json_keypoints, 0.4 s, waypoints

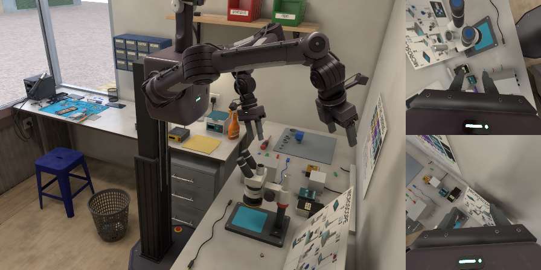R 677 -215 496, 35 31 -88, 68 -74 0, 76. L 385 -16 324, 37 -18 -91, -80 44 -41, 42. Base. Camera 632 -1124 904, -35 82 -46, 91 41 3
{"right": {"points": [635.7, -253.1, 601.9, 644.7, -180.1, 495.7, 709.5, -250.8, 495.9]}, "left": {"points": [341.1, 6.3, 433.1, 360.3, -2.0, 311.0, 409.6, -29.4, 336.2]}, "base": [0.0, 0.0, 0.000]}

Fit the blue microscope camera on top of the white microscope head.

{"right": {"points": [635.6, -252.3, 602.1, 644.7, -179.2, 495.9, 709.5, -250.0, 496.1]}, "left": {"points": [383.9, 128.4, 409.5, 383.2, 121.2, 282.6, 461.9, 113.7, 310.2]}, "base": [0.1, 0.1, 0.000]}
